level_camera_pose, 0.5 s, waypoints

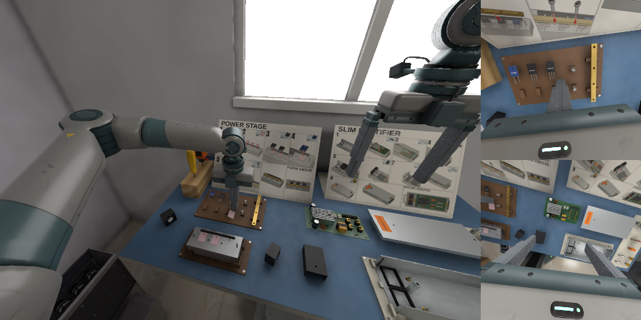R 320 210 285, 0 100 0, 99 0 -15, 128. L -22 455 415, 0 100 -1, 98 -1 -22, 0. Base. Camera 483, 0 53 85, 100 0 0
R580553321500600500599500485128 L495614354500600499598499478000 B500500500

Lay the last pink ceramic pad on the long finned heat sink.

L494616350500600500597500476000
